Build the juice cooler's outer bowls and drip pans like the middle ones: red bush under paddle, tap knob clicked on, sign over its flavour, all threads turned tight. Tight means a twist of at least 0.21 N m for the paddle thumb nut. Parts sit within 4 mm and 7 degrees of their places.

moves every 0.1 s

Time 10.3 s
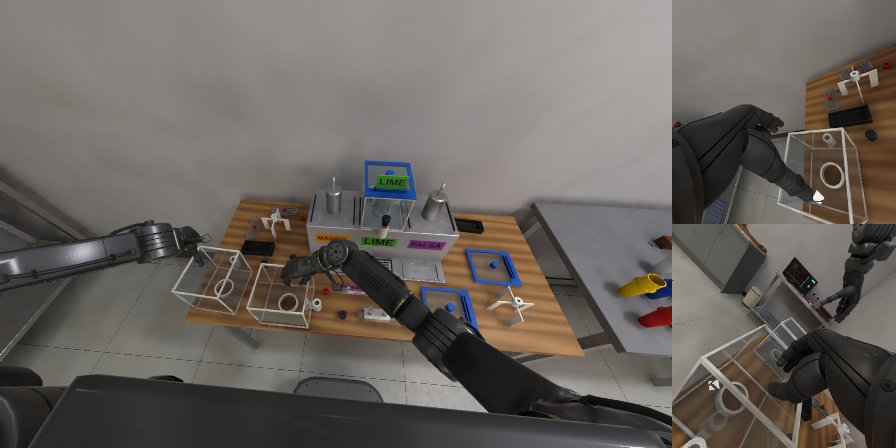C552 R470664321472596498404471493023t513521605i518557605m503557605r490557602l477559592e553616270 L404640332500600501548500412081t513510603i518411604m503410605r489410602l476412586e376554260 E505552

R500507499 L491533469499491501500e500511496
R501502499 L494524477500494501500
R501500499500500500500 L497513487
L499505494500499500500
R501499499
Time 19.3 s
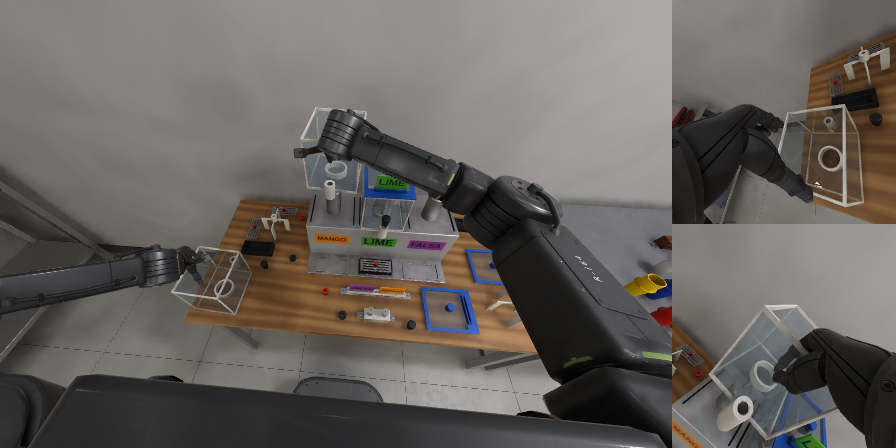C552 R498591374498597526493474596000t513535603i517545605m502542604r490540602l477541591e567566304 L402648325500600500554500416081t513510603i518411604m503410605r489410602l476412586e376557258 E505552

R501497498502500500500
Rt502538472m503488493
hold
R501498498502499500500
R501500498502497500500t501539472m502489494
R501502498502495500500e505497500
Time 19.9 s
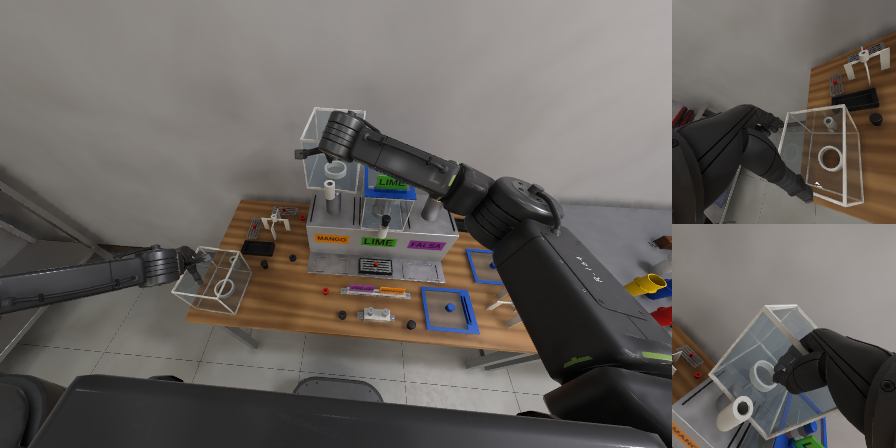C552 R498591375497596527491473596000t513535603i517545605m503542605r490540602l477541591e568566304 L402648325500600500554500416081t513510603i518411604m503410605r489410602l476412586e376557258 E505552

R501503498502494500500
R501504498502494501500e507494500
R501512498e504501499
R501521498
R501528498501499500500
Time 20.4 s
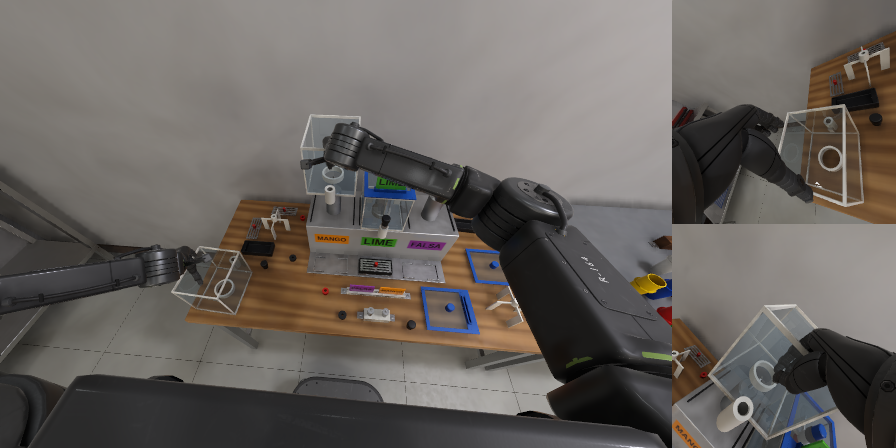C552 R497597375495596527485472595000t513535603i517545605m503542605r490540602l477541591e570566303 L402648325500600500554500416081t513510603i518411604m503410605r489410602l476412586e376557258 E505552

R501530498
R501526498
R501522498
R501517498
R501514498
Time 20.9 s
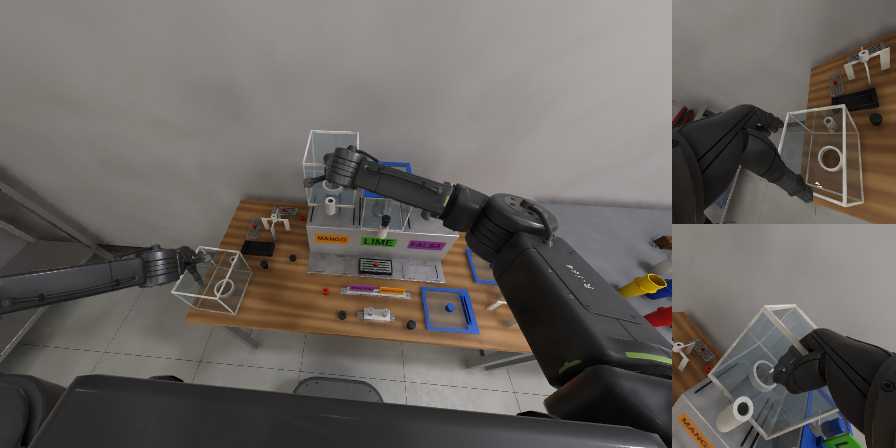C552 R497608375495596527485473595000t513535604i517545605m503542605r490540602l477541591e570573302 L402648325500600500554500416081t513510603i518411604m503410605r489410602l476412586e376557258 E505552

R501513498
R501515498
R501520498502500500500e497508498
R501526498
R502531498
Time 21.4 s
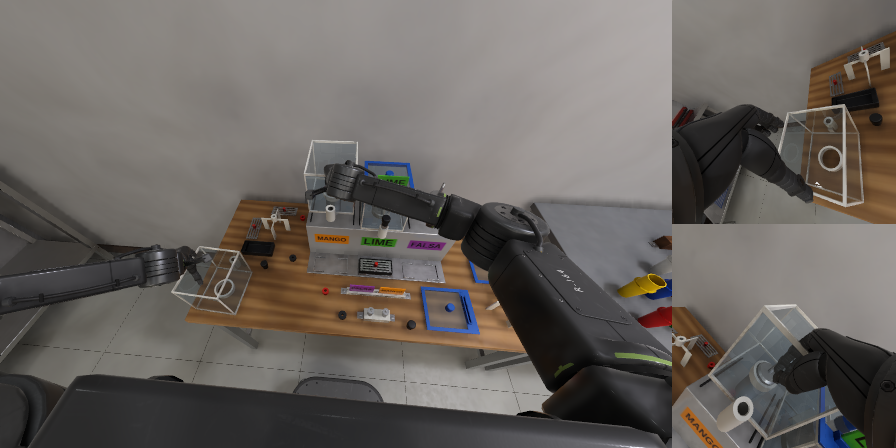C552 R497618375495596527485472595000t513535604i517545605m503542605r490540602l477541591e569576301 L402648325500600500554500416081t513510603i518411604m503410605r489410602l476412586e376557258 E505552

R501533498
R502532498
R501528498
R501521498
R501513498
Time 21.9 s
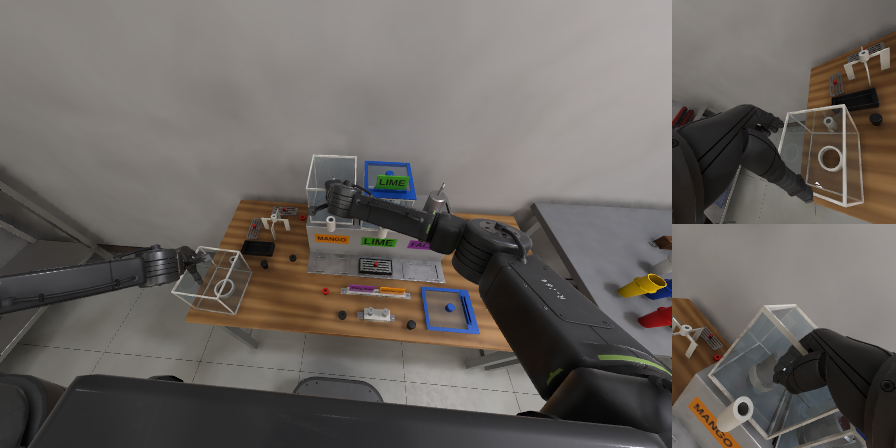C552 R497631375495596527485472595000t513535604i517545605m503542605r490540602l477541591e567583298 L402648325500600500554500416081t513510603i518411604m503410605r489410602l476412586e376557258 E505552

R501506498
hold
hold
hold
R501500499501501500500
R501503499
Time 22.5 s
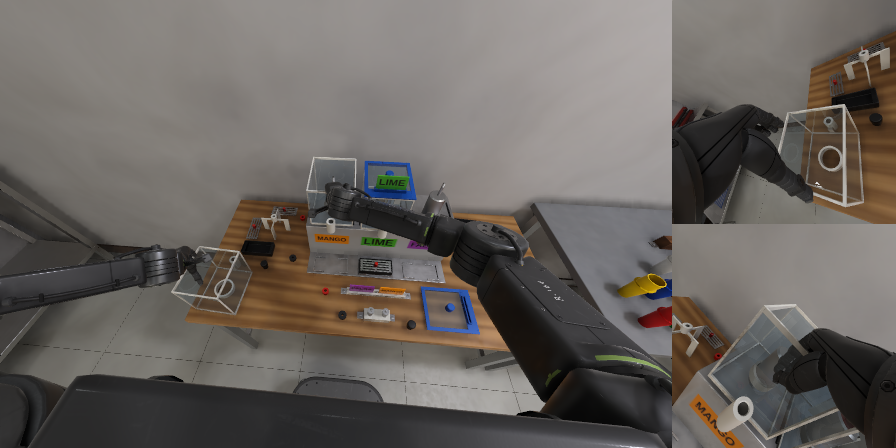C552 R497633375495596527485472595000t513535604i517545605m503542605r490540602l477541591e566585298 L402648325500600500554500416081t513510603i518411604m503410605r489410602l476412586e376557258 E505552

R501505499502502500500
R501505498
R501504498
R501502498e498499501
Rt500538472r501496498
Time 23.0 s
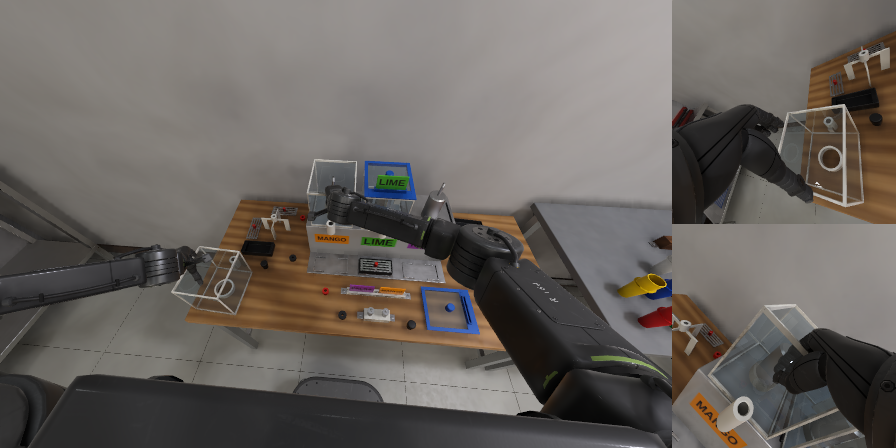C552 R497636375495596528487472595000t513535604i517545605m503542605r490540602l477541591e565586297 L402648325500600500554500416081t513510603i518411604m503410605r489410602l476412586e376557258 E505552

hold
hold
R501500499500500500500t501530482i499482491m501492495r501496498 L496501501499496499500t500498501i500502501m500503500r500503500l500502501
Rt499512495i500494497m501497498r500499499 L492504504497492498500t500492501i500508501m500508500r500508500l500506503
R501499499t500499500i500501500m500501500r500501500l500501500 L486506507495488497500t500489501i500512501m500512500r500512500l500508504
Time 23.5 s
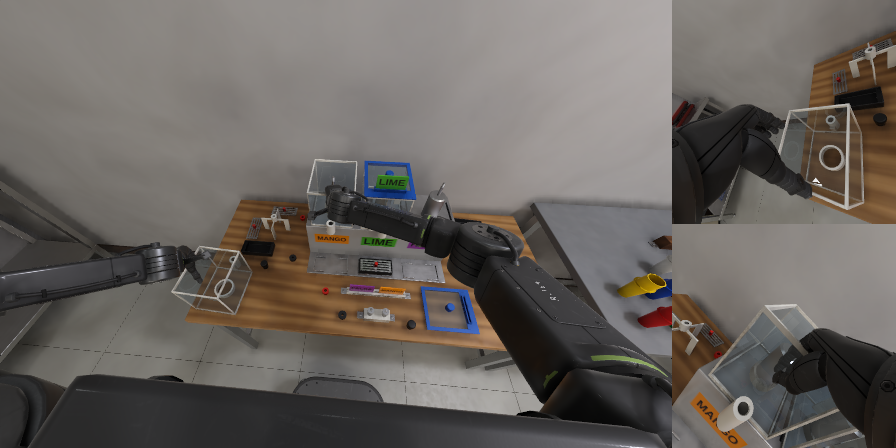C552 R497636375495596527487472595000t513534604i517546605m502543605r490541602l477541591e565585298 L400649326502600498558498419076t513505604i518417606m503416605r490416602l476416588e376557259 E505552

R501497498i500501500l500502500 L482508509494486495500t500488500i500512500m500512500r500512500
R501490498t499499500i500501500m500502500r500502500l500503500 L478510510494483494500t500488500i500511500m500512500r500512500l501506503
R501481498t499499500i500502500m500502500r500503500l500503500 L476511511494481494500t500488500i500511500m500512500r500512500l501509502
R501470499t499495500i500506500m500507500r500508500l499506500 L475511512494480494500t500486500i500511500m500512500r500512500l500510502
R502462499t500490500i500510500m500511500r500512500l499511500 L474511512494480493500t500488500i500511500m500512500r500512500l500512500
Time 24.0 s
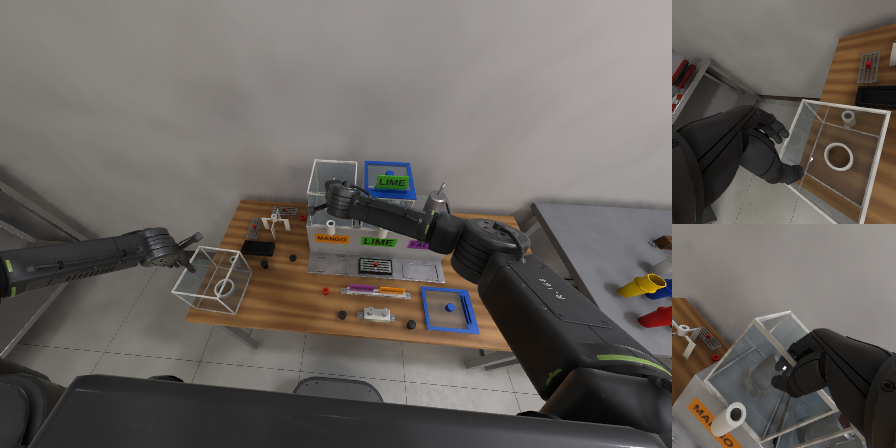C552 R497629375495596528487472595008t512529604i517551605m502548605r490547602l476547591e566583299 L390654331512599490577484438037t513486605i518435606m503436605r490435602l477431593e378558265 E505552

R505456497t500492500i500508500r500511500l500510500 L474511512494480492500t500499500i500501500m500502500r500506500l499508499
R508456494i500503500m501506500l500508500e514479506 L475511511495481492500t501489498i500507499m500503499r500505500l500508498
R516462487l501505500e523481502 L477512511496482493500t500499500i500503500m500503500r500502500l500495499
R526470481e532485497 L480514509497484494500t500497500i500504500m500505500r500502500l500498500
R537481472e543492489 L484515506498488495500t500488497i500507498m500504499l500503500
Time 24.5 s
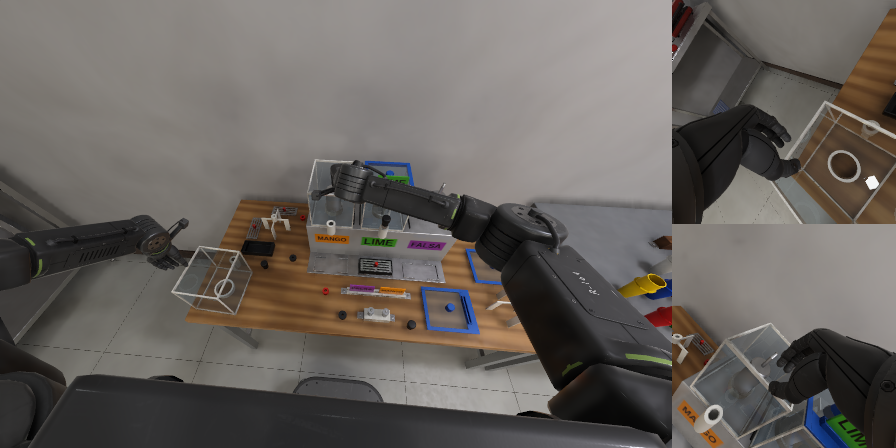C552 R503613371495596528487471595021t513523604i517556605m503556605r490556602l477558591e575576300 L380660336527596488588470462024t513479604i518442605m503442605r490442602l477436592e382561272 E505552

R546489466 L489515504499491496500t503470488i499517495m500508497
R552496462 L494514501t500497500i500502500m500501500l500502500
R555499459 L498512500t499512503i500493502m500498501l500501500
R556501458 L500508499t498517505m500496502
R556501458499500500500e554493461 Lt499509502
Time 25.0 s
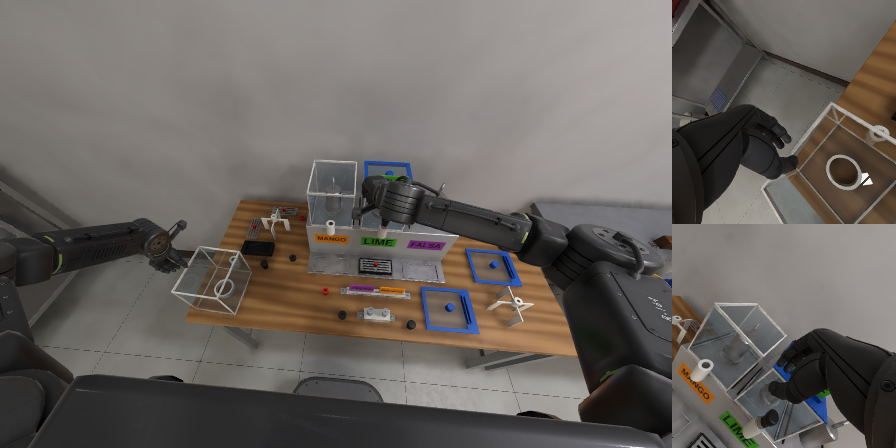C552 R525611354495596529487471595021t513522604i517556605m503557605r490556602l477558591e598575289 L377665337531595489589468468020t512476604i517443605m503443605r490442602l477440592e384565277 E505552

R556501459e552489457
R556501459
R553501460
R550501463
R542501468
